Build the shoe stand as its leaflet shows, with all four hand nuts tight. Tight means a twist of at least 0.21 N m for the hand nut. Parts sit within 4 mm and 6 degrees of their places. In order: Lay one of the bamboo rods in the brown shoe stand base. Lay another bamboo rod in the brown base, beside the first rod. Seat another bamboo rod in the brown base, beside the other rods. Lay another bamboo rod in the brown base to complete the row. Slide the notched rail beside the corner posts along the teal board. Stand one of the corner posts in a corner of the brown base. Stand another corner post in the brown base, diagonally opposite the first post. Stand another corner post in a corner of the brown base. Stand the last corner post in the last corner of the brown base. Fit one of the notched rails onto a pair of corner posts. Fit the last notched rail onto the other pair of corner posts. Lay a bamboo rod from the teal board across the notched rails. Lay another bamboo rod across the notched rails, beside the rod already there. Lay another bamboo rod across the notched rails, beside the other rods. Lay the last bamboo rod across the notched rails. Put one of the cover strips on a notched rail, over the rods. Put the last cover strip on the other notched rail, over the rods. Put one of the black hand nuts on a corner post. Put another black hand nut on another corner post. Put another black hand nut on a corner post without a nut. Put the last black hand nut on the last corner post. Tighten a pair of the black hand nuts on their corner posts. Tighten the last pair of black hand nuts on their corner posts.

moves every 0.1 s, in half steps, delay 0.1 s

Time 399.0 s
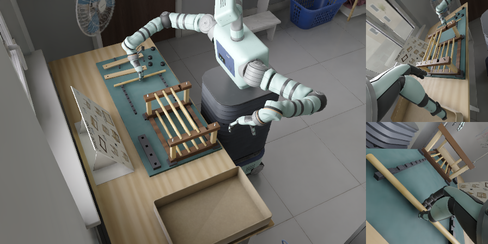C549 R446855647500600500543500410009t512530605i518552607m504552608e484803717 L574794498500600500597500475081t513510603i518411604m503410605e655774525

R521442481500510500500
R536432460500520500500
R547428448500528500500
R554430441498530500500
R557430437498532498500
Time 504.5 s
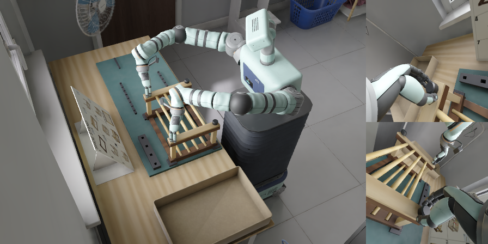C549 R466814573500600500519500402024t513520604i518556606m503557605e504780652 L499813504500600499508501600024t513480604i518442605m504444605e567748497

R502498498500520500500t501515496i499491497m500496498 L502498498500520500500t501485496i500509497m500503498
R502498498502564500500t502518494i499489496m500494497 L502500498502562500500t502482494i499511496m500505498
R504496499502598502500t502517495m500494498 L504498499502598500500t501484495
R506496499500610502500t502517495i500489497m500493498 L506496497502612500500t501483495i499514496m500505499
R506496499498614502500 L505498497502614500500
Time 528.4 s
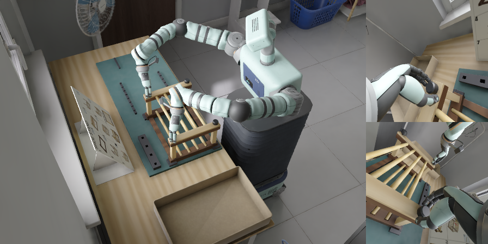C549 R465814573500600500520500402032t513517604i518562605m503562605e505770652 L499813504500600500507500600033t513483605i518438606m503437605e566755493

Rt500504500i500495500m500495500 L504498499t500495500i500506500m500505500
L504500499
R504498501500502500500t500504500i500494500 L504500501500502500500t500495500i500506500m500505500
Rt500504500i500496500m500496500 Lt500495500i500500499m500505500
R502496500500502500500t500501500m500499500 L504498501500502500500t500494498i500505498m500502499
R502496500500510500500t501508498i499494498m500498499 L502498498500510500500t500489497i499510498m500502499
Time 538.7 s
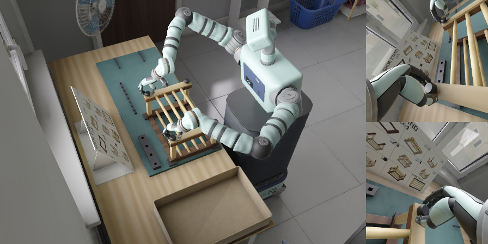C549 R465813573500600501400500494031t513518604i518562606m503561605e510746640 L499813503501600500598499480031t511482605i518438605m504439605e587777465

R501498504498388498500t500499500 L502496500500388500500t501501500
R502498502498390498500 L502496500498390500500
R500498502498390500500 L502496500498388500500i499500500
R500498502498388500500t500499500 L502496500498386500500
R502498502498386498500 L502496500496386499500
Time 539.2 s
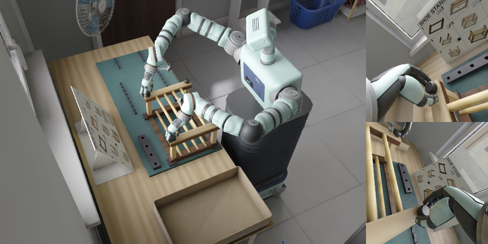C549 R465813573499600502457502410032t513517604i518562606m503562605e510758658 L499814504500600502565499576032t512483604i518438605m504438605e577764475

R504498501497390495500 L502494500496392497500
R504498499496428497500 L502492500498430500500
R505498497498472498500 L504494501498474500500
hold
hold
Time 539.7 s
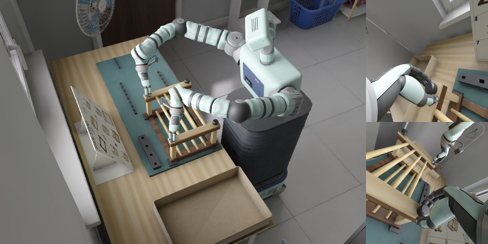C549 R465813574500600500520500402033t513517604i518562606m503562605e505769652 L499813504500600500507500600032t512483604i517438605m504438605e567755493

hold
hold
hold
hold
R505498497 L505498497
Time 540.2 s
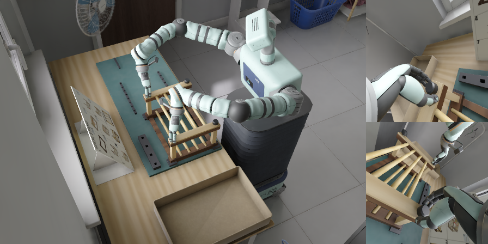C549 R465813574500600500520500402033t513517604i518562606m503562605e505769652 L499813504500600500507500600032t512483604i517438605m504438605e566755493

L505498495
hold
hold
hold
R504498499t500505500i500494500m500495500 L502498500t500495500i500505500m500505500
R504498499500502500500
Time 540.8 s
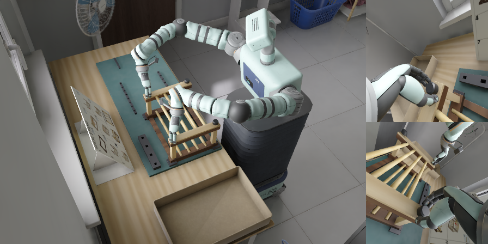C549 R465814573500600500520500402032t513517604i518562606m503562605e505769651 L499814503500600500507500600032t512483604i517438605m504438605e566755493

R504498501i500494500m500495500 L504498501500502500500t500495500i500505500m500505500
R504498501500502502500t500504500i500496500m500496500 L504498501t500499500i500501500m500501500
Rt500504499i499496499m500499499 L504498501500502502500t501493498i500505498m500501499
R502496500500510500500t501511497i499492497m500497498 L504498501500510502500t501486496i500510497m500503498
R502496500500550500500t502518495i499489496m500495498 L504498499500548500500t502482494i500513496m500505498
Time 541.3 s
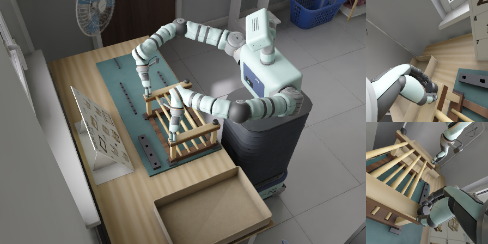C549 R465814573500600500516500401022t513521604i518555605m503557605e505769653 L499814504500600500511500599022t513478604i518442605m504444605e567756492

R504496499502592500500t501512497i500493498m500496499 L504498499500590498500
R506494499500606502500t501512497i500493498 L506496497502608500500i499514496m500505499
R506494497498608502500t501515496i500491498m501495499 L505496497502610502500
R505496497498608500500t502517495i499490497m501494498 L503496496502610502500t501484495
R502496498500610500500 L502496498500608502500t500484495
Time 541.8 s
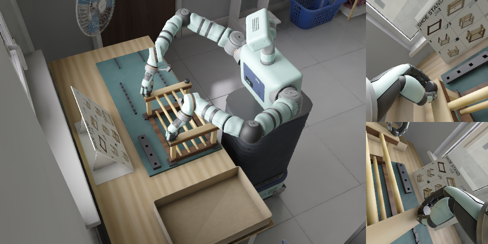C549 R466814573501600501437501423020t512522604i518554605m503557605e510759658 L499814504501600500582499558020t514477604i517442605m503445604e578765474

R500496500502612502500t503518495i499488497m500492498e497454433 L502496498500610502500
R500494500502614502500 L502496498502614500500
R500494500502614502500 L502494498502614500500
R500496500502614502500 L502494498502614502500
R502496500502614502500t503515496i499491497m500494498 L500494500502614502500
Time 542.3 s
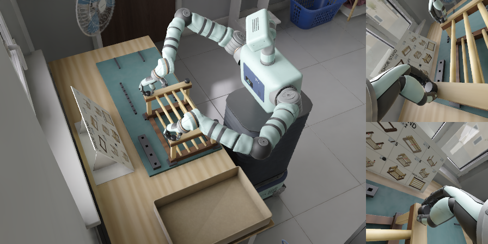C549 R465814573501600499404501528020t512522604i518553606m503556605e510746635 L500814503501600499585499448020t513477604i517442605m503445604e586780465

R504494501502616500500t503513496i499493497m500495498 L500494502502614500500
R502494502502616500500t502512497i499494498 L501494504502614500500
R502496502502610500500t502511497m501496499e522516382 L501494506502610500500
R504494501502574500500t502514496i499492498m501495499 L503494506500576500500
R504492499502530500500t502516495i499490497m501494498
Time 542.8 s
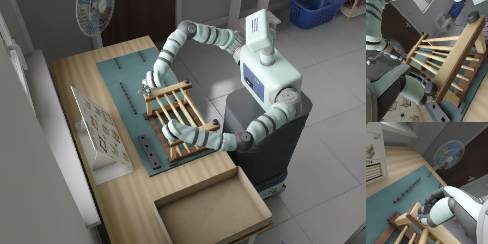C549 R465814573500600499468501595020t513522604i518554605m503556605e515745608 L499814503499600501507501400020t513477604i517442605m503445604e570782480

Rt502515496i499491497m500494498 L505494505498506500500
Rt501511497i499493498m500495498
hold
hold
L503494505
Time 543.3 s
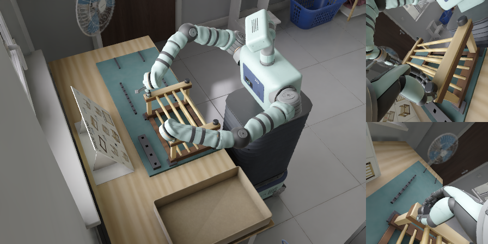C549 R465814573500600500470500596020t513522604i517554605m503556605e515745607 L499814503500600500504500400020t513477604i517442605m503445605e569782481

R503494505 L505492507
R503492505 Lt499484495
hold
hold
hold
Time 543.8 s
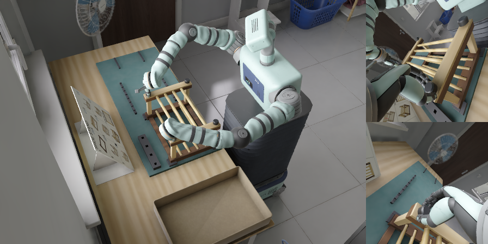C549 R465814573500600500470500595020t513522604i517554605m503556605e515745607 L499814504500600500504500400020t512477604i517443605m503445605e569782481

Ri500494498m500496499 Lt501486496i500512497
R504494503498490500500t500505499i500497499m500498499 L504494503500490500500t500493499i500505499m500502500
R504494503498450500500t500499500i500501500m500501500 L504494503500450500500t501500500i500499500m500499500
R504494503500410500500 L504494501500408500500t500501500
R506494503500392502500t500498500i500502500m500502500 L506494501502390502500t501501500i500498500m500498500
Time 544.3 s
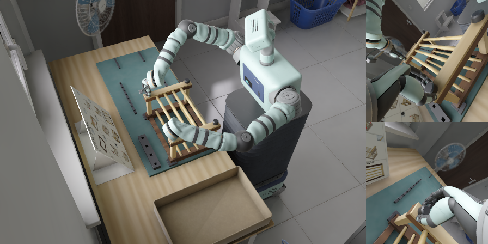C549 R465814573501600500447500585023t514521605i518555605m503557605e515743611 L499814504500600499530499405023t511478604i518442605m503444605e573783477

R506496501498386500500t499498500i500502500m500502500 L506496501502386502500t501502500i500498500m500498500e561496450
R504498501498384500500t499496500i500504500m500504500 L504498503502386502500t501503500i500496500m500496500
R500498502498386500500i500506500m500504500e487534609 L500498502502388502500i500498500
R499500504500386500500i500506500 L500498502502386502500
R502498502498386500500t500499500i500503500 L502498502502386500500m500499500
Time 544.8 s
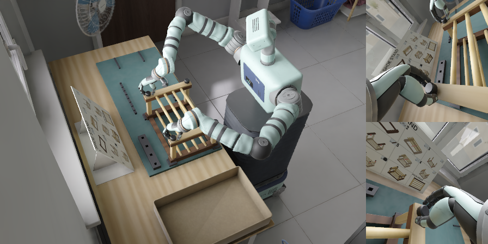C549 R465813573500600501400501494032t513517605i518561605m503561605e511745640 L499813504501600500598499480030t512481604i518438605m503440605e587778465

R504498503498388500500i500500499 L502496502500388500500t500501500m500499500
R501498504498390500500i500499500 L502496500498390502500
R499498504498390498500e489564533 L502496500498388502500t501501500
R500498502498386498500 L502496500498386500500t501501500
R500498502498386498500 L502496500498386498500
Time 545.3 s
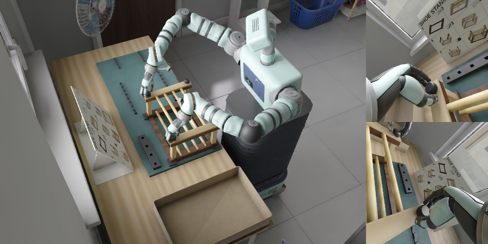C549 R466813573500600502456502410034t513516605i518563605m503562605e510759658 L499814504500600501565499576032t512482604i518438605m503438605e577765475

R502498500496390497500 L502496500498392500500
R505496497496428497500 L502494500496430499500
R506496497498472498500 L504492499496474499500m500499500
L506494499498494500500
R506496499500500500500 L506496499
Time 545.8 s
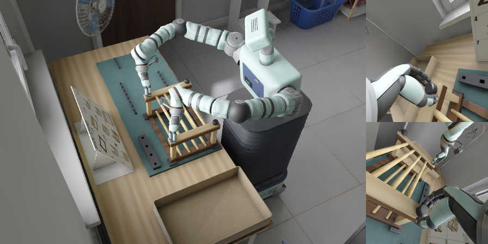C549 R465813574500600500520500402034t513516605i518562605m503562605e505770652 L499813504500600500507500600032t513483604i518438605m503438605e566756492

hold
L502498500
hold
hold
R504498499
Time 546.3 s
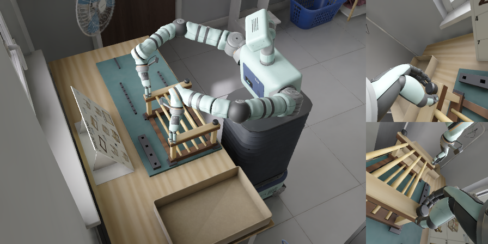C549 R465813573500600500520500402034t513516605i518562605m503562605e505770652 L499813504500600499507501600033t513483604i518438605m503438605e566756493

R505498497 L505498497
hold
hold
hold
R504498501t500505500i500494500m500495500 Lt500496500i500505500m500505500
R504498501500502500500 L504498499500502500500
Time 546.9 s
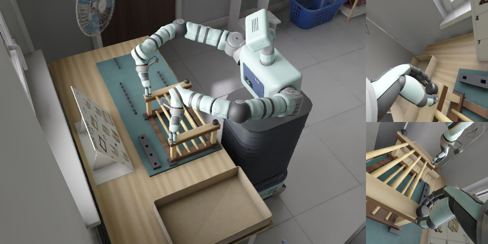C549 R465814573500600500520500402032t513517605i518561606m503561605e505770652 L499814504500600500507500600031t513482604i518439605m503438605e566756493

R504498501t500505500i500494500m500495500 Lt500496500i500505500m500505500
R504498501500502500500t500504500i500496500m500496500 L502498500502502500500t500497500i500504500m500505500
Rt500503499i500497499m500499499 L502498500i500503499m500501500
R502496500500510500500t501510498i500493498m500498499 L504498499500510500500t501491498i500507498m500502499
R502496500502550500500t501517495i500489496m500496498 L504498499500550500500t501483495i499511496m501503498
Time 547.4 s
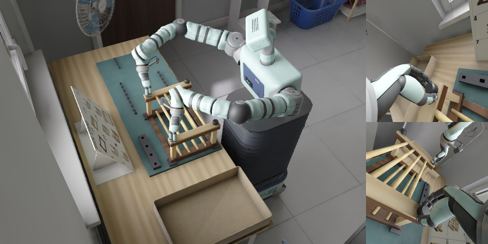C549 R466814573500600500518500402023t513520605i518556605m503556605e505770652 L499814504500600500509500600024t513480604i518443605m503444605e566756492

R504496499502590502500t502518494i500488496m500495498e519454535 L504498499500590500500t501482495i499512497m501504498
R506496497500608502500t502518494i499487496m501494498 L506496499502606502500t501482495i499513497m500505499
R506494497498610502500 L506496497502610502500t501483495i500514496
R504494499498608502500t504517495 L505498497500610500500
R502496498500608502500 L502498498500610500500
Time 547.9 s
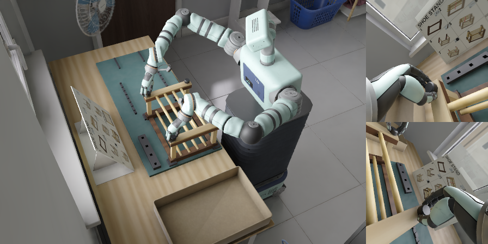C549 R466814573501600501436501423020t511523604i518556605m504556605e510759658 L500814504501600500582499558021t513477604i518443606m503445605e578766474

R502496498500610502500 L502496500502610500500
R500494498500614502500e496456411 L502496498502612502500
R500494498502616502500 L502496498502614502500
R502494500502614500500 L502496498502614502500
R502494500502614500500 L502496500502614500500
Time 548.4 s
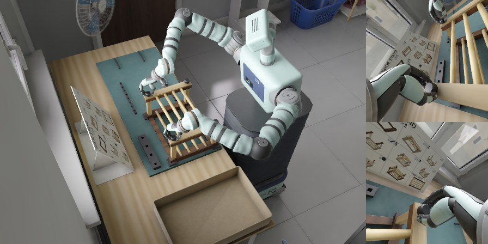C549 R465814573501600499402501518020t512522604i518556605m504555605e510747641 L499814503501600499591499458020t513477604i518443605m503445605e587778465

R502494500504614501500 L502496502502614500500
R502494502504614501500 L501496504500614500500
R502494502502612500500 L501496504500610500500
R504494501502576502500e515520415 L503496505500574502500
R504494499502530502500 L503496505498530502500
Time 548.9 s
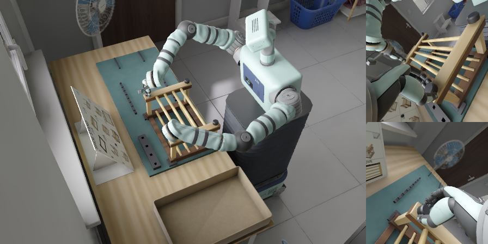C549 R465815573501600499465501594020t513522604i518556605m504555605e514745611 L499814503499600501510501401020t513477604i518443605m503445605e572783478

Rt504516496i499488497m500495499
Rt504512497i499490497m500497499
hold
hold
R504494503
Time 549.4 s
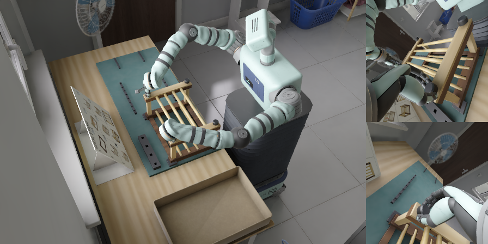C549 R465814573500600500471500596021t514522604i517556605m504555605e516745607 L499814503499600500504500400020t513478604i518444605m503445605e569782481

R503492505
hold
R502494502
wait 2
R504494503500498500500t501508498i500494498m500498499 L504494503t500490497i499508498m501503499
R504494503500492500500t500501500i500499500m500499500 L504494503500490500500t500498500i500501500m500501500
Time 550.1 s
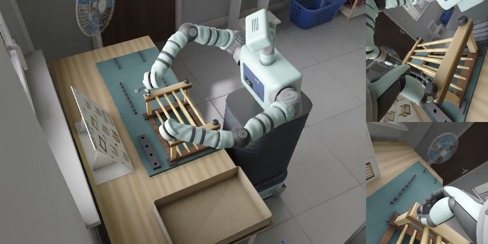C549 R465814573500600500471500596021t514522604i517556605m504555605e515745607 L499814503499600500504500400021t513478604i518443605m503445605e569782481

R502494502500458500500t500499500i500501500m500501500 L506494503500452500500t500501500i500499500m500499500
R504494503500420500500t500498500i500501500m500502500 L506496501500414500500t500501500i500498500m500498500
R506494501500404500500t500498500i500502500m500503500 L506496501500398500500t501501500i500498500m500498500
R506496501500402500500t500498500i500503500m500503500 L504496501502394500500t501502500i500497500m500498500
R502498502498402500500t500497500i500504500m500504500 L502498500502392502500t500504500i500496500m500495500
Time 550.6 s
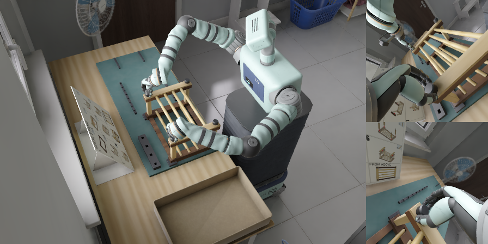C549 R465814573500600500428500569026t514519604i518558605m504557605e514741620 L499814503500600499555499417025t513480604i518441606m503443605e580784470

R500500502498402500500 L500498500502392502500i500497500m500494500
R502500502498402500500 L502496502502394502500t500502500
R503498505500400500500t499499500m500501500 L502496502500394502500m500499500
R503498505500400500500m500501500 L502496502500394500500i499500500
R502498502498402498500 L502496502500392500500
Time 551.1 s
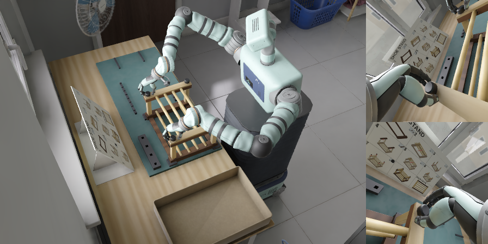C549 R465813573500600501401500483032t514517604i518562605m504561605e510748646 L499814503500600500600500503034t513483604i518438606m503437605e587773465

R502498502498402498500t499500500 L502496500498392500500
R502498502498400498500 L500496500498400502500
R500498502498400498500 L502494500498438502500
R500498500496408499500 L502494498498478500500
R504498499496444499500
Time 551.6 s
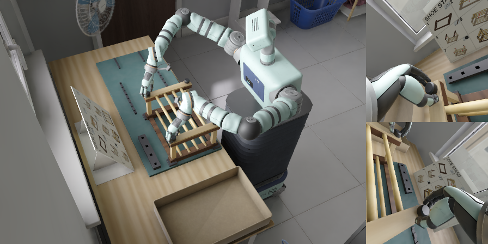C549 R465814574500600502456502410033t513516604i518562605m504562605e509759658 L499814504499600501562500578033t513484604i517438606m503438605e575762477

R505498497498480498500
R504496499 L506496499
hold
hold
hold
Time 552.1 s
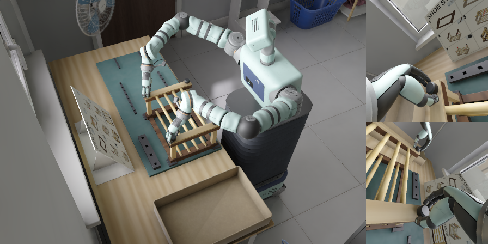C549 R465813573500600500480500402033t513516604i518562605m504562605e508764658 L499814503500600500561500579033t513484604i517438606m503438605e575762478

L502498500
hold
R504498499
hold
R502498498
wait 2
